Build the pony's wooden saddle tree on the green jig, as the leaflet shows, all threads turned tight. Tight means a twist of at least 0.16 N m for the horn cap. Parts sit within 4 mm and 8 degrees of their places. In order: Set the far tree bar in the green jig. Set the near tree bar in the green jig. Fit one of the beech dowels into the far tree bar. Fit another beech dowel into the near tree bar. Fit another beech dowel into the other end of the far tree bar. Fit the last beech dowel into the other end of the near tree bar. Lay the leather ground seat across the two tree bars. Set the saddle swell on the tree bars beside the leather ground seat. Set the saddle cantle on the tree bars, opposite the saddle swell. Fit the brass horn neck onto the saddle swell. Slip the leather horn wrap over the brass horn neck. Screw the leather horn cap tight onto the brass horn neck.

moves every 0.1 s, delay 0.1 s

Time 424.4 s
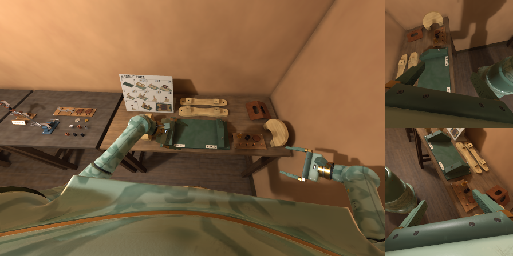C557 R612648301447567552531458585110e604596212 L490639328574567511474542413110e414604259

hold
R500491500
R500477500
R500470499
R499472499
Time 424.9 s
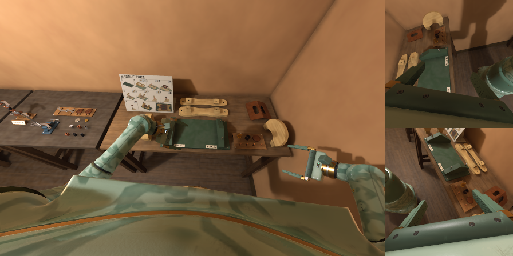C557 R612642301447567552531458585110e606594210 L490639328574567511474542413110e414604259

R499480500
R500491500
hold
R500500500
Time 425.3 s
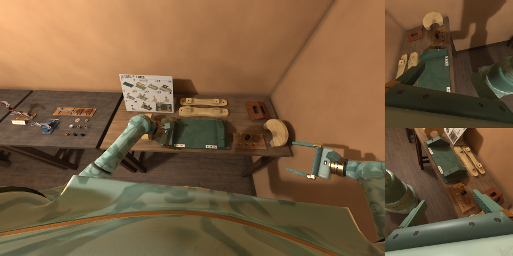C557 R612636301447567552531458585110e609591208 L490639328574567511474542413110e414604259

hold
B501500500
B503500500
B507499501
B510499501
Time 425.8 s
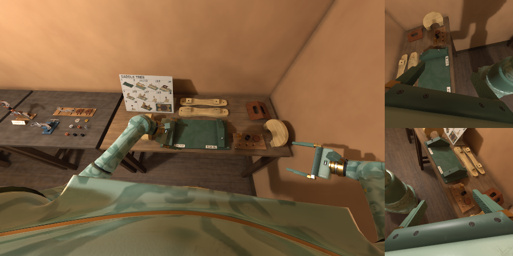C556 R612636301447567552531458585110e609591208 L490639328574567511474543413110e414604259

B513498501
B516498501
B520498502
B523498502
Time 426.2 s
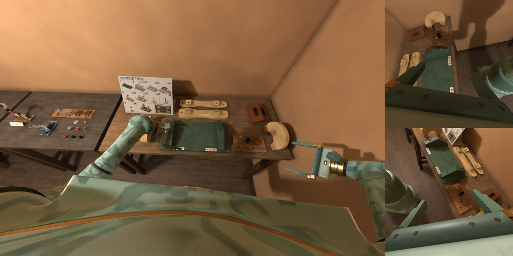C556 R612636301447567552531458585110e609591207 L490639328574567511474543413110e414604258

B525497502
B527497502
B530497503
B532496503
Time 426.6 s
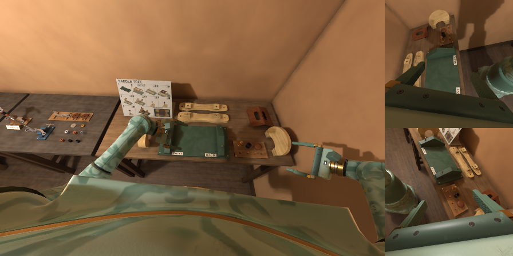C557 R612636301447567552531458585110e609591206 L490639328574567511474542413110e414604257

B533496503
B534496503
B535496503
B536496503
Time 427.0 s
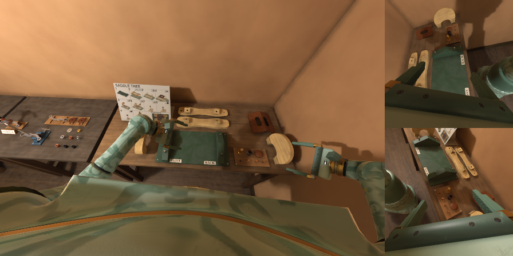C557 R612636301447567552531458585110e608591206 L490639328574567511474542413110e414604257

B536496503
B536496503
B536496503
B535497503
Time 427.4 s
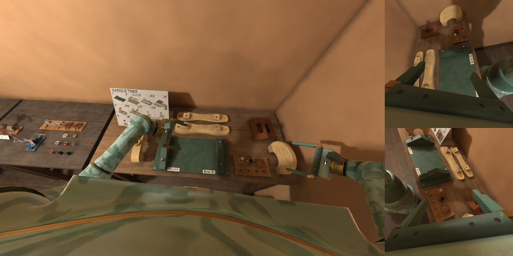C557 R612636301447567552531458585110e609591208 L490639328574567511474542413110e414604259

B534497503
B532496503
B531496502
B529497502
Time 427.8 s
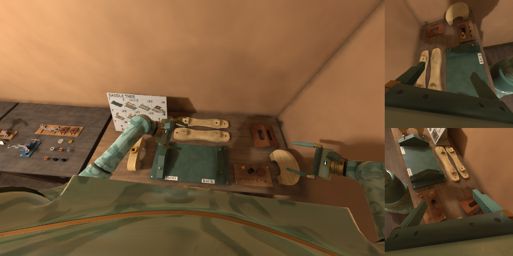C557 R612636301447567552531458585110e609591206 L491639328574567511474542413110e414604257

B527497502
B524497503
L499499499 B522498502
B519498502
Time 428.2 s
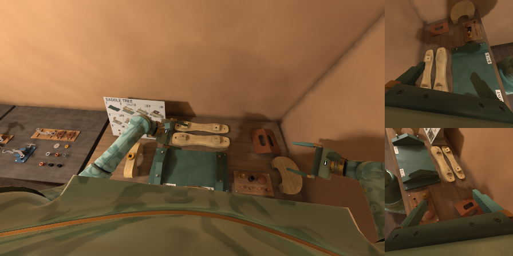C557 R612636301447567552531458586110e609591206 L490639328574567511474542413110e414604257

B516498501
B512498501
B509499500
B506500501
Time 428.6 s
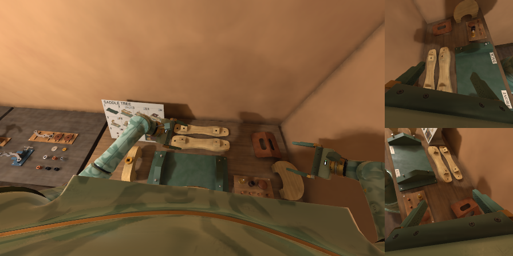C557 R612636301447567552531458586110e609591207 L490639328574567511474542413110e414604258

hold
hold
hold
hold
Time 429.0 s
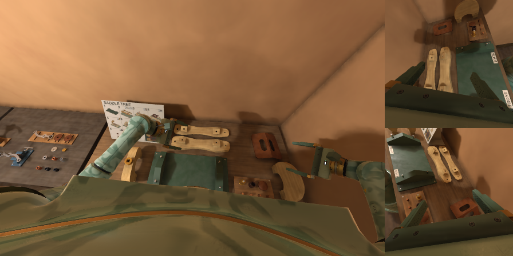C557 R612636301447567552531458585110e609591208 L490639328574567511474542413110e414604259

hold
hold
hold
hold
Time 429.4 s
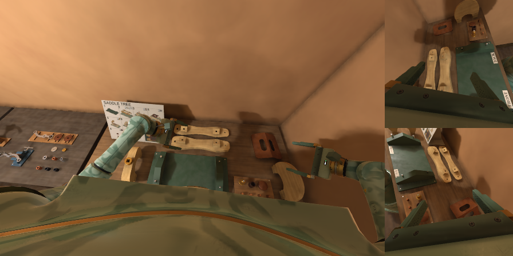C557 R612636301447567552531458585110e609591208 L490639328574567511474542413110e414604259

hold
hold
R500502500e505498498 L500502500e496501502
R500507500e510498497 L500507500e491503505
R500512500e512501496 L500513500e489507506
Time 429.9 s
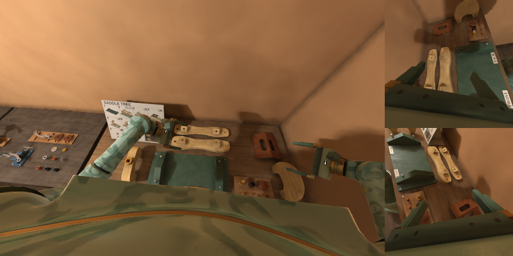C557 R612636301447567552531458585110e610590208 L490639328574567511474543413110e414603259

R500517499e512505497 L499517500e489511506
R500522500e511509498 L500522499e490515506
R500526500e509513499 L500526499e492517505
R500527500e507515500 L499527500e494518504
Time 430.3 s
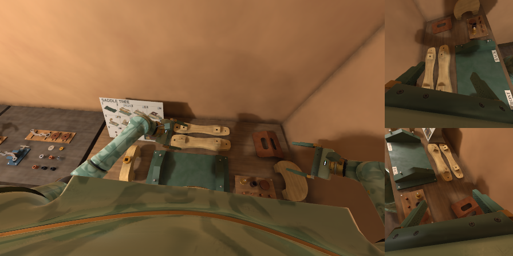C557 R612636301446567552531458585110e614585206 L490639328574567511474542413110e409601261

R500523500e506515500 L499523500e495518504
R500521500e505515499 L500521500e495518504
R500520499e505516499 L500521500e495518504
R500522499e504517500 L500522500e495519504
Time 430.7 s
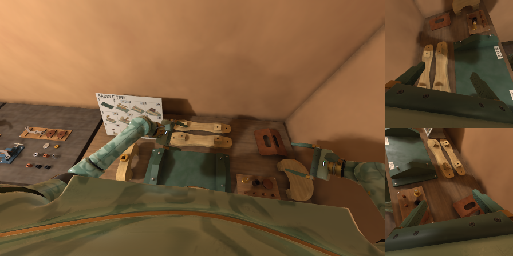C557 R612637301447567552531458585110e617583206 L490641327574567511474543413110e407599263

R500522500e504517500 L500522499e496519503
R500521500e504516500 L500520500e496519503
R500521500e504516500 L500521500e496519503
R500521500e504517500 L500522500e496519503
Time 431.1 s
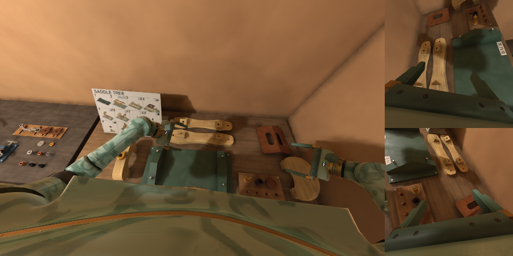C557 R612638300446567552531458585110e619581206 L490641327574567511474543413110e405598264

R500522500e504518500 L499522500e496519503
R499522499e503517500 L500521500e496519503
R499520500e503516500 L500520499e496519503
R500520500e504517501 L500521499e497519503
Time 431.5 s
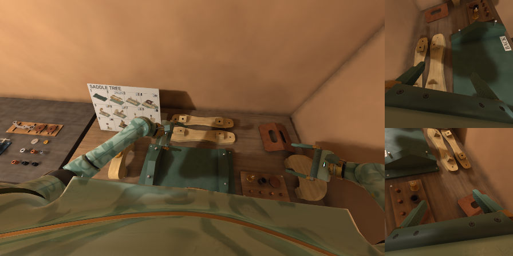C557 R611638300446567552531458585110e620579205 L490641327574567511474543413110e404597265

R500521499e504517501 L499521500e496519503
R500522499e503517501 L500522500e496519504
R500521500e504516501 L500521500e496518504
R500520500e504516501 L500521500e496518504
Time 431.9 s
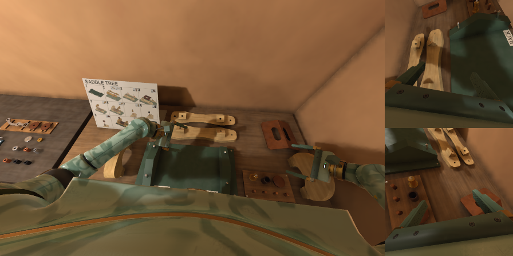C557 R611637299446567552531458585110e622577205 L490641326574567511474543413110e402596265

R500520500e504515501 L500520499e495518505
R500518500e505514500 L500517500e494517505
R500513500e506510500 L500512500e494514506
R500506500e505504500 L499507500e495506505
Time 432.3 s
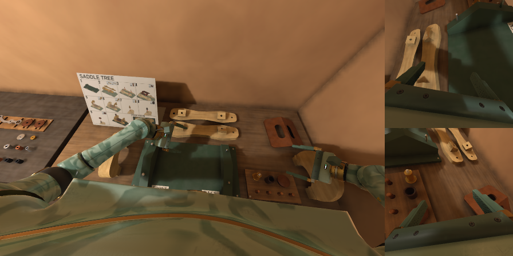C557 R611637298447567552531458585110e623574204 L490640324574567511474543413110e400594266

Re503499501 Le497500503
hold
hold
hold
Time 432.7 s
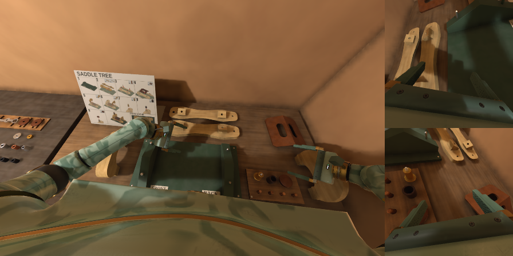C557 R611635297447567552531458585110e625571203 L490638324574567511474543413110e398592267

R492499506505494497500 L500490503506506497500
R484496513511487494500 L499479506512512495500
R479494519517481490500 L496470509519517494500
R477494521520478488500 L495467509524521493500
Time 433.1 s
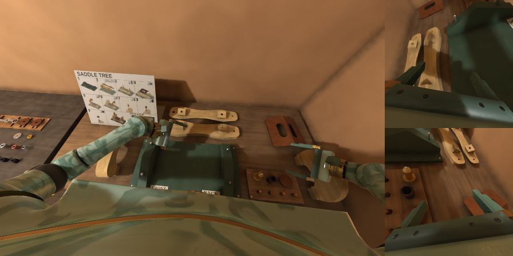C557 R608635300445565552521451584110e624574205 L490634325577563510469551419110e397591268

R476495521522477486500 L494467507527522494500
R477496519522477485500 L494470505528522495500
R479497517522477485500 L494474503529522497500
R480498517522477485500 L493477502530521498500
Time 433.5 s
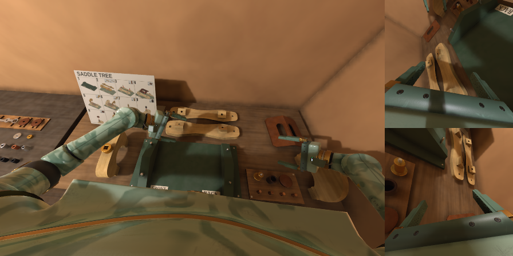C557 R599633308440561552484427566110e619582211 L487621328584553507455577455110e394588269

R481498516522478485500 L493481501530521499500
R482498515522478484500 L494484500529521501500
R482499515522478483500 L494487499529521502500e502501501
R483499515522478483500 L494490499530520502500e502502500
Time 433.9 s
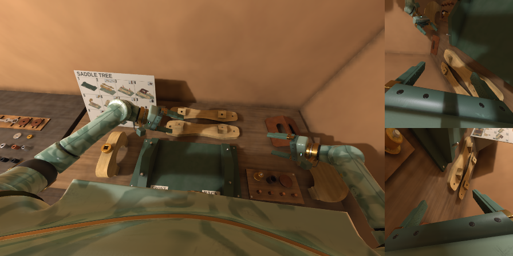C557 R591632315436558550450419530110e615588217 L485613329587550503450586506110e393587269

R483499515521478483500 L495493499529520503500e502501501
R484499514521478483500 L495495499529520504500
R484499515521478483500 L496496500529521505500
R484500514521478483500 L496499500529521505500
